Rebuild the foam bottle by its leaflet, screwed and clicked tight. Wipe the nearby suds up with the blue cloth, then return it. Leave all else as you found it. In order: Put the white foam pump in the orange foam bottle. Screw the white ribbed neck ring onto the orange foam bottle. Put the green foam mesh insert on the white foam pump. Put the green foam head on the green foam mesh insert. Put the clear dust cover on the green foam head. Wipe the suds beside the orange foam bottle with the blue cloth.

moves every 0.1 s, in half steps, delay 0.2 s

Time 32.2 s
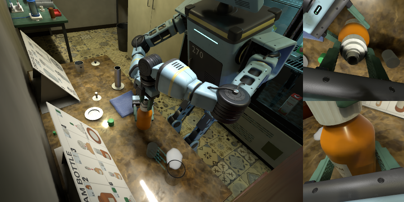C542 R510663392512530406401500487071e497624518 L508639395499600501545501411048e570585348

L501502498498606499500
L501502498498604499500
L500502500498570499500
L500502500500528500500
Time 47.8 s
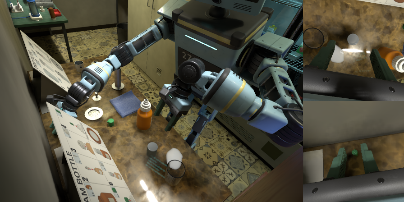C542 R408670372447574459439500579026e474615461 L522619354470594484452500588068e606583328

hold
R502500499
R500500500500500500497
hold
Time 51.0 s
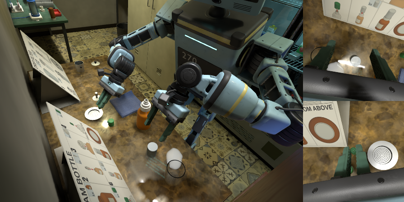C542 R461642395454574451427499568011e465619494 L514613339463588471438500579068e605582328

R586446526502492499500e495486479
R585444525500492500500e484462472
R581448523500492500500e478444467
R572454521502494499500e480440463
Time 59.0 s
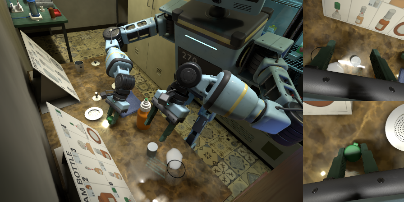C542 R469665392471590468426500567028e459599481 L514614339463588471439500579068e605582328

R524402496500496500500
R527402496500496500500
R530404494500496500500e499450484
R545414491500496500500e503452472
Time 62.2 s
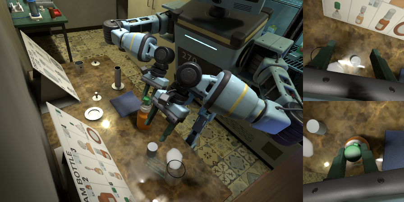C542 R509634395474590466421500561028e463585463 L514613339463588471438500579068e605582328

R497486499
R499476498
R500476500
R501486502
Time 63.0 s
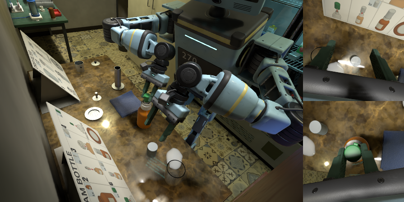C542 R509629395474591466421500561028e463583463 L514613339463588471439500579068e605582328

R500504500 L502516506500502500500
R500508500 L502536513500504500500
R500512500 L504562524501508497500
R500510500500500500517 L505582533502512496500
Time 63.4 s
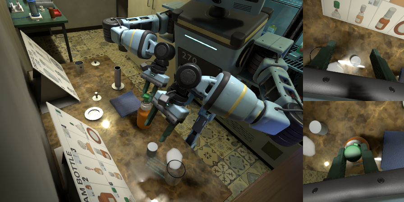C542 R509630395474591466421500561028e463583463 L515617340463588472440500580068e606584328

R500506500 L506596537502514496500e503540505
L506598537502512496500e502540506
L506594537503512498500
R500502500 L506586534503512498500
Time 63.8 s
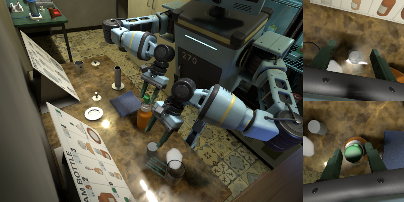C542 R509632395474591466421500561045e463584463 L516637348463590476447501585068e606592329

L504562524501508497500
L503538515501506497500
L500518507
R500498500 L501506502
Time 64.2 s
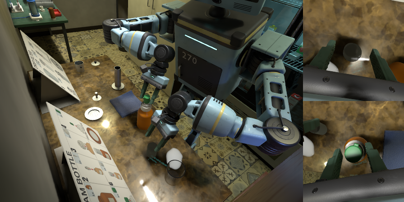C542 R509632395474591466421500561045e463584463 L516651353464591480453501588068e606600331

R500480500
R497458502
R478440510500502500500
R453434520500504500500
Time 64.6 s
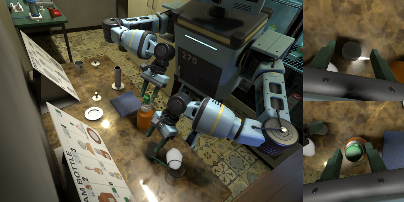C542 R508627395474591466421500561045e463582463 L516652354464591481454500589068e606600331

R428446532498508501500e473466567
R410464539498508501500
R403482542498508501500
R401498543499510503500
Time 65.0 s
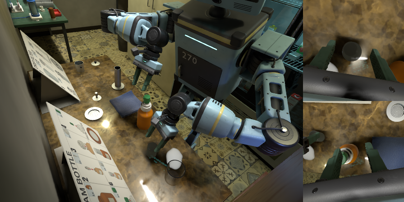C542 R494616402472590467424500565045e458575477 L517652354464591481454500589068e606600331

R401514543499510503500
R401524543498508501500
R403528542498508501500e497512584
R403528542499508503500e501508577
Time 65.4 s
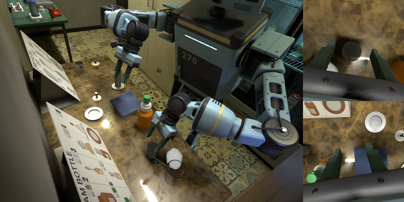C542 R472618411469590468428500570045e454578497 L517652354464591481454500589068e606600331

R403528542499508503500e506512569
R406530542498508501500e508512565
R406530542498510501500
R406530542499510503500
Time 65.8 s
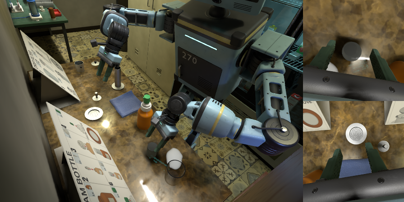C542 R450624420466589469433500574045e455581513 L516652354463591481454500589068e606600331

R412524538499508503500
R424522534498506501500
R446516524498504501500
R470508513
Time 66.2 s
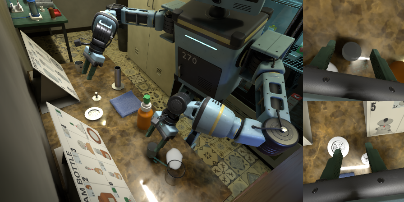C542 R431630428464589471437500578045e457583521 L516652354464591481454500589068e606600331

R487502506 L500500500
R497500502500502500500
R502500499
hold
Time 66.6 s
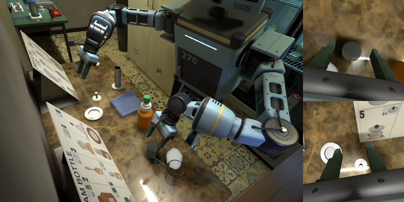C542 R427631430463588471438500579045e457583523 L516652354464591481454500589068e606600331

hold
hold
L500516500500500500496
L501532502500500500494
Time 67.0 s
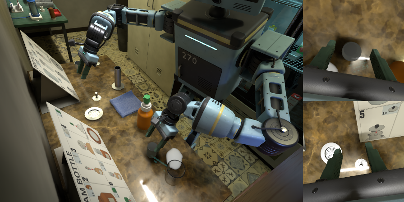C542 R427631430463588471438500579045e457583522 L516652354464591481454500589068e606600331

L501540502
L500540500
L500542500
L500540500501500502497e501514504
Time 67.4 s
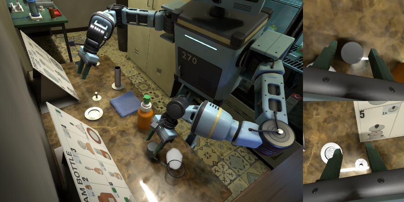C542 R427631430463588471438500579045e457583522 L517660354464591481454500589062e606604332

L500536500e501510504
L500530500
L501518502
hold
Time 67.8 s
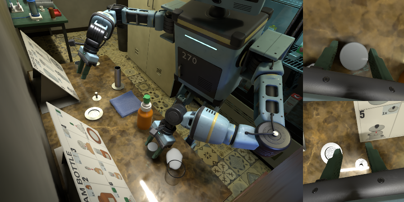C542 R427631430463588471438500579045e457583522 L516668354463591481454500589059e606607333

hold
L499500498500500500460
L499500498499500498460
L500500500500500500460
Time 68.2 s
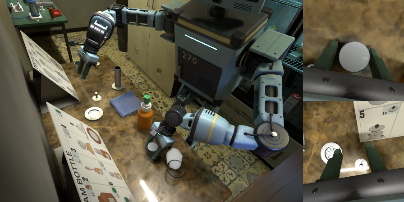C542 R427631430463588471438500579045e457583522 L516669354463591481454500589049e606608333

L500500500500500500490
L500500500500500500490
L500498500500500500490
hold
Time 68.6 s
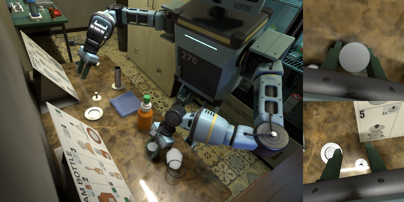C542 R427631430463588471438500579045e457583522 L516669354463591481454500589044e606608334

L500500500
hold
hold
hold
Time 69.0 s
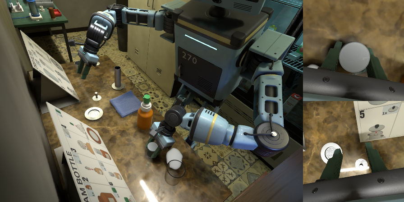C542 R427631430463588471438500579045e457583522 L516669354463591481454500589044e606608333

L500480500
L501456504
L505434521
L510422539
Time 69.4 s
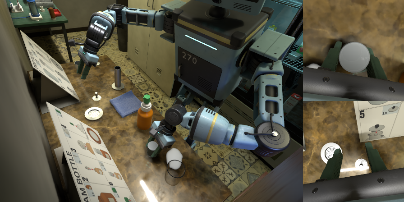C542 R427631430463588471438500579045e457583522 L516664354463591481454500589044e606606333

L512414550e481464494
L513414559e473462496
L513414561e467464501
L514414560e463462503
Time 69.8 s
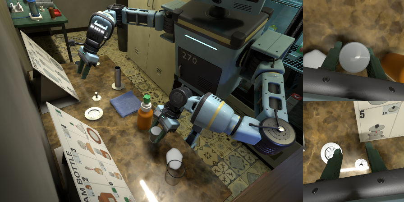C542 R427631430463588471438500579045e457583522 L519646365463591481454500589044e603599331

L514414560
L514416560
L514422556
L511430548
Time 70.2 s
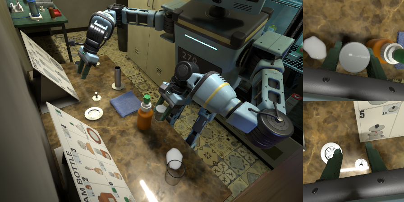C542 R427631430463588471438500579045e457583522 L523625380463591481454500589044e594590333

L506450534e471460510
L505472521500500500500e481464508
L502488511e492480503
R500500500
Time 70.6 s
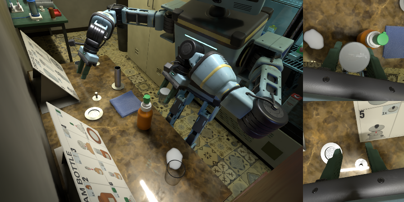C542 R427631430463588471439500579045e457583522 L524616386463591480453500589044e588582335

hold
hold
L485502506
L467502515
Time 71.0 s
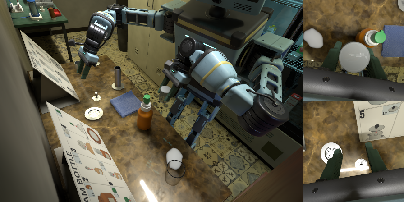C542 R427631430463588471438500579045e457583522 L524616386463591481454500589044e587581335

L454504521
L446504524
L445504525
L449504525
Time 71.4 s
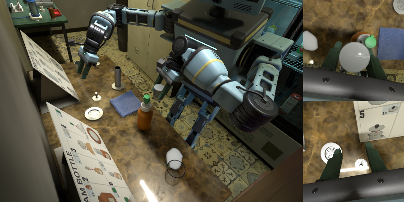C542 R427631430463588471439500579045e457583522 L515616391464591481453500589044e579581340

L464516518
L480528509
L494534502
L500534500
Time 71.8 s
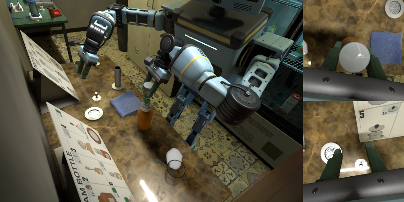C542 R427631430463588471439500579045e457583522 L507620394464591481454500589044e573583344

L501536502
L501534502
L500528500
L500522500
